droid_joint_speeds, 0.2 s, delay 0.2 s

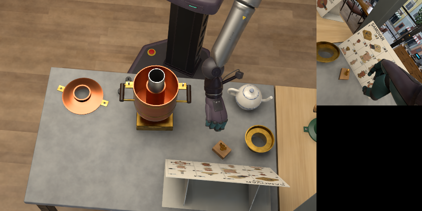R joints -72 62 -47 99 -63 -29 82, 507 348 990, 9 -8 -99, 71 70 1, 20, tips 15 23 124, 15 71 125, 6 44 74, -10 40 66, -21 39 60. Torso joints 852. Base. Camera 1236 417 2571, -40 -16 -90, -44 90 3

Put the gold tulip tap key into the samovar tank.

[-0.04, 0.15, 0.05, -0.02, 0.67, 0.07, 0.19, 0.80, 0.000, 0.000, 0.000, 0.000, 0.000, 0.000, 0.000, 0.000, 0.000, 0.000, 0.000, 0.000, 0.000, 0.000, 0.000, -0.001, 0.000, 0.000, 0.00]
